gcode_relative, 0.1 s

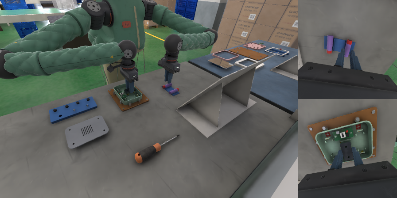R 546 -332 44, 0 0 -100, -98 18 0, 29. L 634 -120 52, 0 0 -100, -98 18 0, 17. Camera 1042 -679 473, -54 54 -64, 69 72 3

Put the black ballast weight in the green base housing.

T1 G91 G1 X0.4 Y1.3 Z-1.5 A1.3 B1.4 C0.3 S19.4
